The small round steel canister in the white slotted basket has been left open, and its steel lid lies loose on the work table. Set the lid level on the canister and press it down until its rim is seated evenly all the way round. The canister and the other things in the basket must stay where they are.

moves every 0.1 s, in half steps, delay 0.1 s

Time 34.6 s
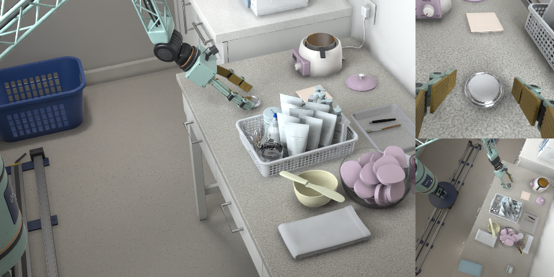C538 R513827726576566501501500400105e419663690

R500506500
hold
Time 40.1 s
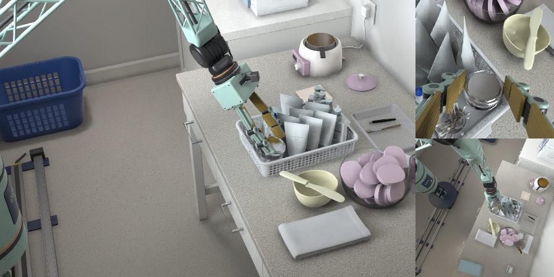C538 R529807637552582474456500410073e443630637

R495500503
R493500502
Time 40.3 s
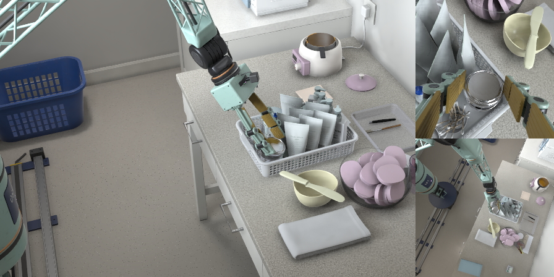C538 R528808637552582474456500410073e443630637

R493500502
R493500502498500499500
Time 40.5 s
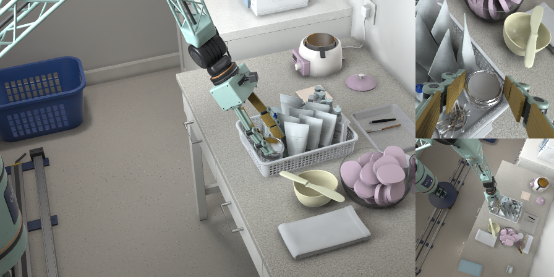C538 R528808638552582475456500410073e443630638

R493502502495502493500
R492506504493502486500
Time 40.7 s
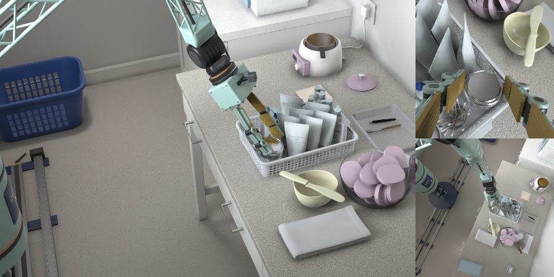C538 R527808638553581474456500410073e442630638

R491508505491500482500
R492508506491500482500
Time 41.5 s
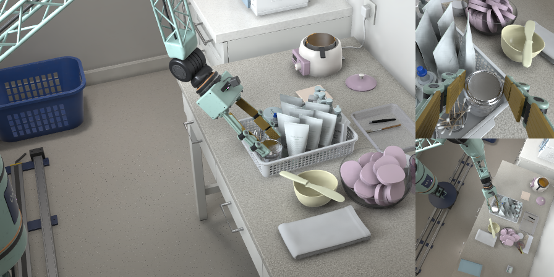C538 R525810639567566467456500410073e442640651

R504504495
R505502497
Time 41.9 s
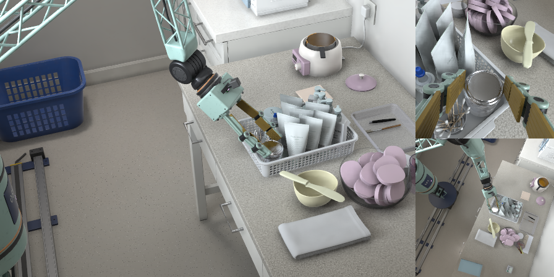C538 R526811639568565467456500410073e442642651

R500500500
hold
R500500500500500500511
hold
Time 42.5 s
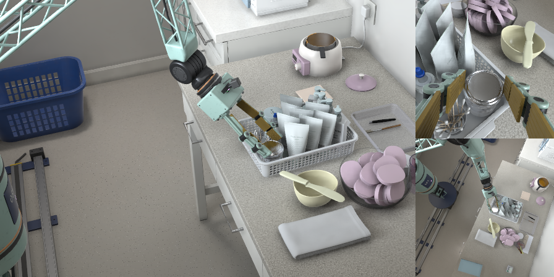C538 R526811639568565467456500410073e442642651

hold
hold
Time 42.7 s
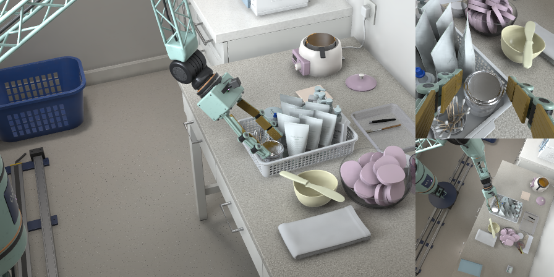C538 R526811639568565467456500410084e442642651

hold
R500490500
R500480500
R500478500
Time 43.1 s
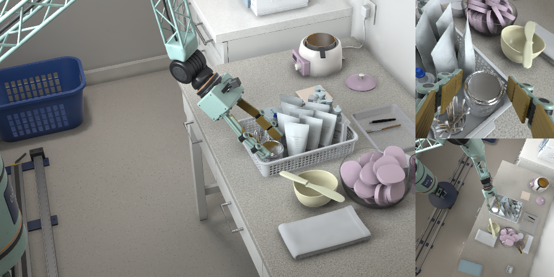C538 R526810639568565467456500410084e442641651

R503484500
R503490500
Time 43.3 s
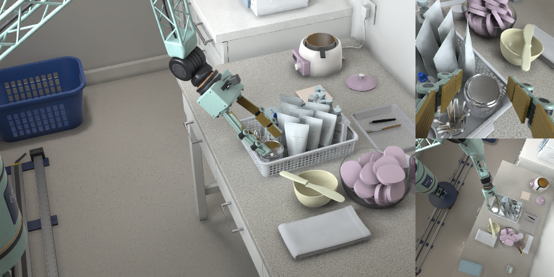C538 R526808639568565467456500410084e441639650

hold
hold
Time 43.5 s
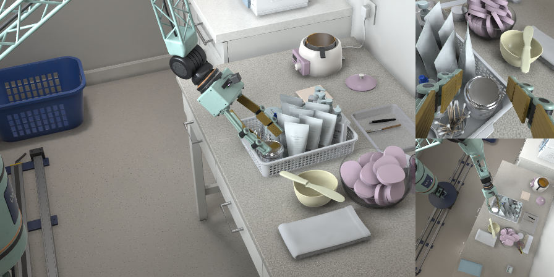C538 R526806639568565467456500410084e441638650

R500502500500500500460
R500500500500500500460
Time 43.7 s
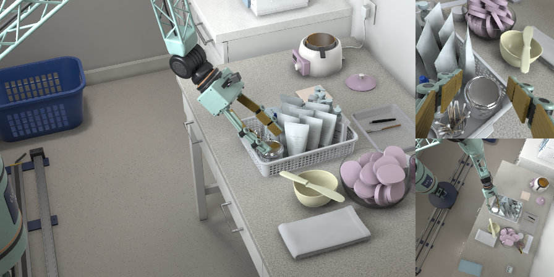C538 R526806639568565467456500410084e441638650

R500500500500500500460
R500500500500500500462
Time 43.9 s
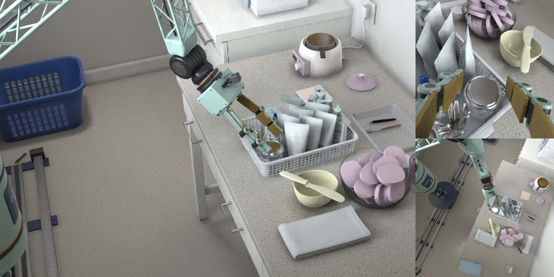C538 R526806639568565467456500410074e441638650

hold
hold
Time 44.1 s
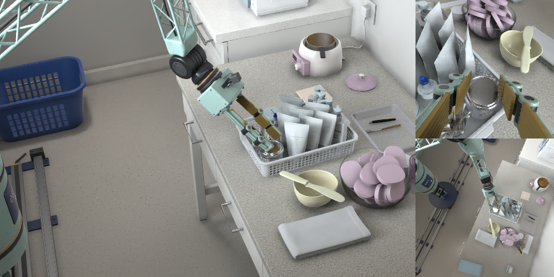C538 R526806639568565467456500410046e441638650

hold
R500508500
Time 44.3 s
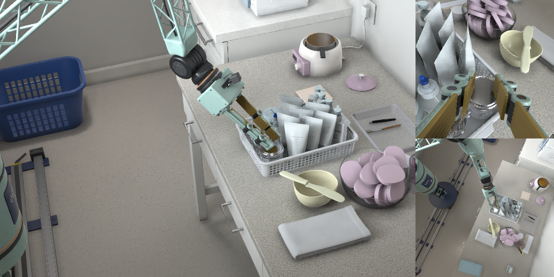C538 R526806639568565467456500410036e441638650

R501516498
R504520498
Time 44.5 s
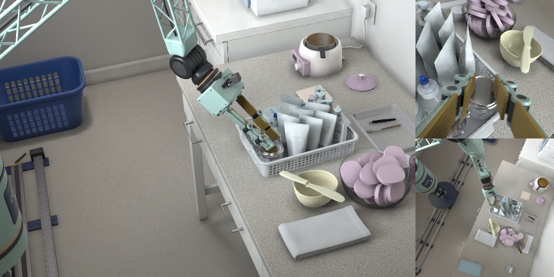C538 R526807639568565467456500410036e441638650

R504518498
R504522498
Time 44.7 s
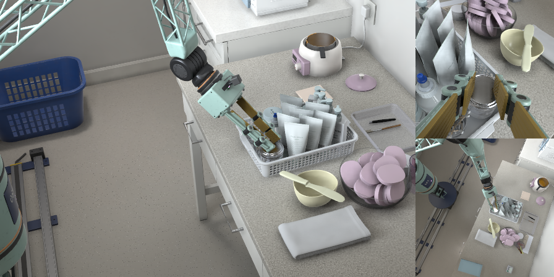C538 R527808639568565466456500410036e442640650

R505528497
hold
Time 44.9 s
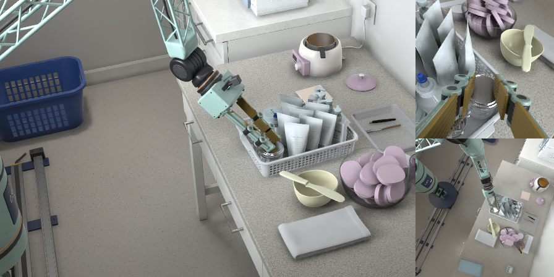C538 R527809639568565466456500410036e442640650

hold
R501508498
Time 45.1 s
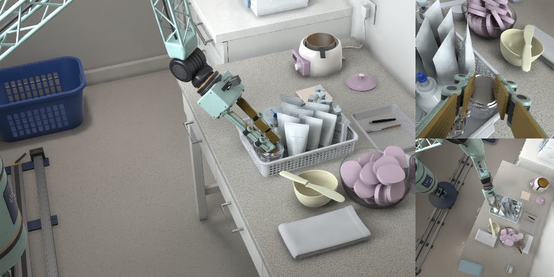C538 R527809639569564466456500410036e442641651

R497488500500500503514
R489464504
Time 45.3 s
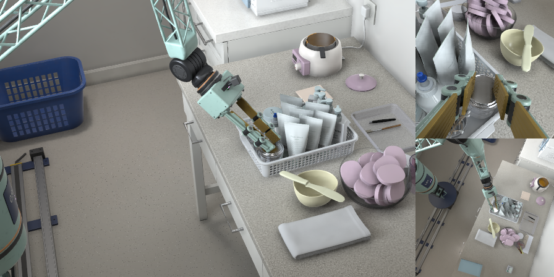C538 R526809639569564466456500410036e442640650

R478442511500500500540
R464430519500500500540
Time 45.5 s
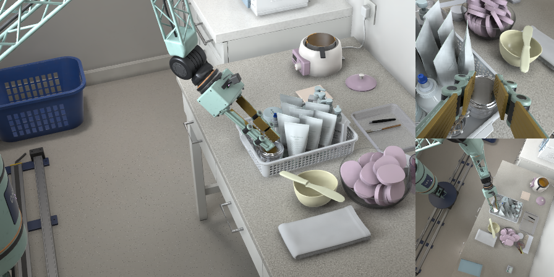C538 R526806639568565466456499410037e440637650

R450428526500500500540
R433428531500502500540
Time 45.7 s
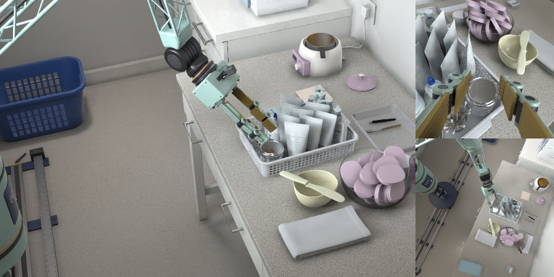C538 R522799641568565467456500410062e436631650

R427432536499502502540
R434444534499502502535
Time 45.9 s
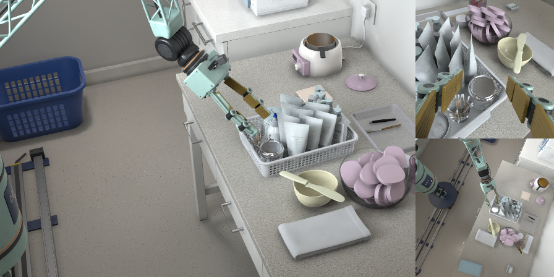C538 R515791644569565467456501410091e429623652

R447454527
R465472518
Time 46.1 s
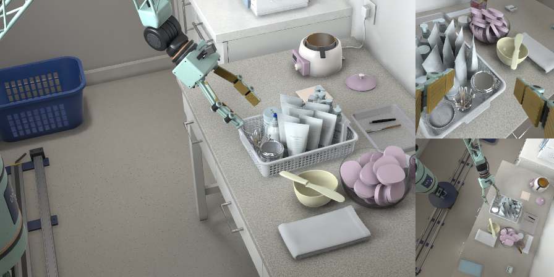C538 R510786647569565467457500410112e422617654

R478482511
R488492506
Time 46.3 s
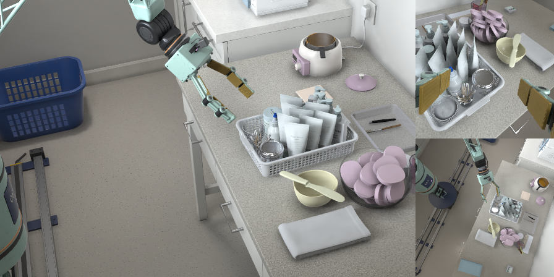C538 R504781650569565467456500410125e418613655

R496498502
hold
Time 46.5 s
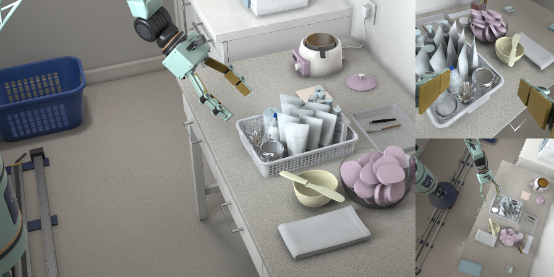C538 R503780650568565467456500410125e417612655

hold
hold
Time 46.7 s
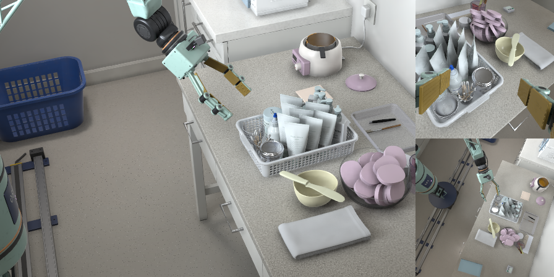C538 R502780651568565467456500410125e417612656

hold
hold
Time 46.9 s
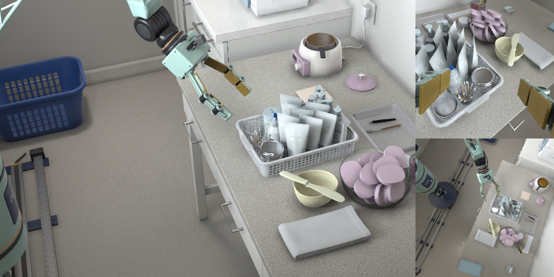C538 R502780650568565466456500410125e417612656

hold
hold
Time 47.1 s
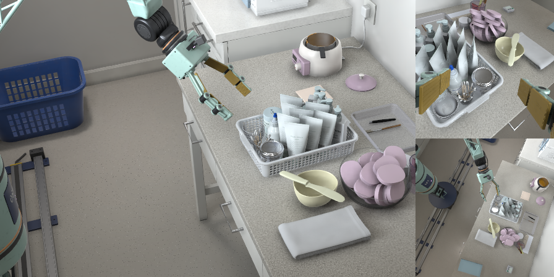C538 R502780650568565466456500410125e417612656

hold
hold
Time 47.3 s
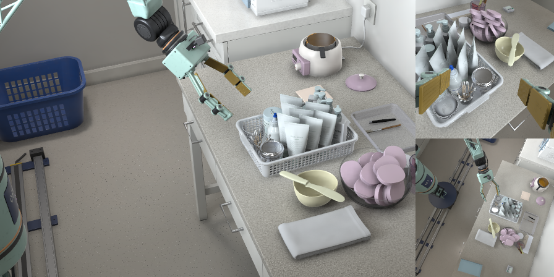C538 R502780650568565466456500410125e417612656

hold
hold
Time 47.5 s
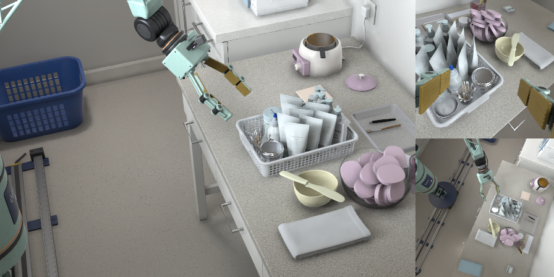C538 R502780650568565466456500410125e417612656

done
